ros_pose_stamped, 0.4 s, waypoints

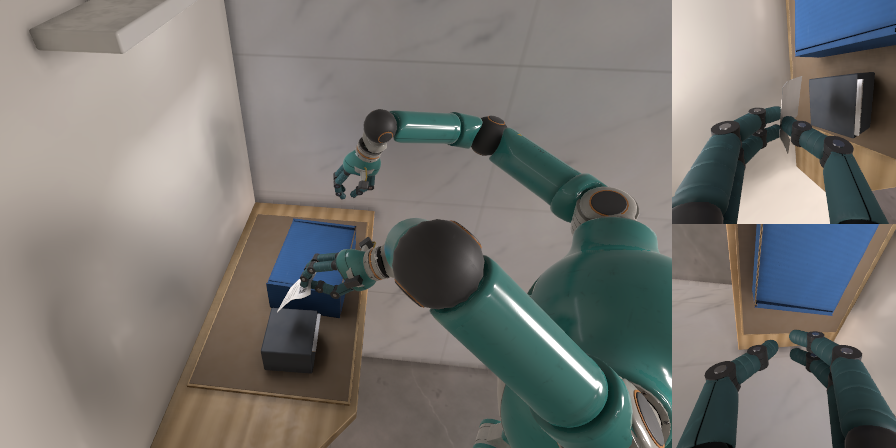R 599 -235 224, 35 -10 -93, 82 51 25, 12, tips 0 -15 146, 12 14 147, -12 14 147. L 533 90 235, 81 13 -57, -56 -5 -82, 0, tips 0 5 144, 12 -9 146, -12 -8 146. Base. Camera 223 608 901, 34 -68 -65, -90 -44 0
right_pose: {position: {x: 0.5988, y: -0.2350, z: 0.2236}, orientation: {x: 0.493, y: 0.850, z: 0.044, w: 0.181}}
right_gripper: {position: 0.0118}
right_thumb: {thumb_x: 0.0000, thumb_y: -0.0150, thumb_z: 0.1458}
right_index: {index_x: 0.0115, index_y: 0.0140, index_z: 0.1467}
right_middle: {middle_x: -0.0115, middle_y: 0.0138, middle_z: 0.1467}
left_pose: {position: {x: 0.5327, y: 0.0904, z: 0.2346}, orientation: {x: -0.663, y: 0.586, z: -0.294, w: 0.362}}
left_gripper: {position: 0.0000}
left_thumb: {thumb_x: 0.0000, thumb_y: 0.0046, thumb_z: 0.1440}
left_index: {index_x: 0.0115, index_y: -0.0088, index_z: 0.1458}
left_middle: {middle_x: -0.0115, middle_y: -0.0080, middle_z: 0.1459}
base: {forward: 0.0000, left: 0.0000, turn_left: 0.000}

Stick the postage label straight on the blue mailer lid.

right_pose: {position: {x: 0.6105, y: -0.2390, z: 0.2269}, orientation: {x: 0.222, y: 0.957, z: 0.000, w: 0.189}}
right_gripper: {position: 0.0052}
right_thumb: {thumb_x: 0.0000, thumb_y: -0.0117, thumb_z: 0.1453}
right_index: {index_x: 0.0115, index_y: 0.0128, index_z: 0.1463}
right_middle: {middle_x: -0.0115, middle_y: 0.0130, middle_z: 0.1463}
left_pose: {position: {x: 0.5434, y: 0.0168, z: 0.2715}, orientation: {x: -0.454, y: 0.757, z: -0.373, w: 0.286}}
left_thumb: {thumb_x: 0.0000, thumb_y: -0.0003, thumb_z: 0.1420}
left_index: {index_x: 0.0115, index_y: -0.0018, index_z: 0.1428}
left_middle: {middle_x: -0.0115, middle_y: 0.0010, middle_z: 0.1419}
base: {forward: 0.0000, left: 0.0001, turn_left: 0.000}
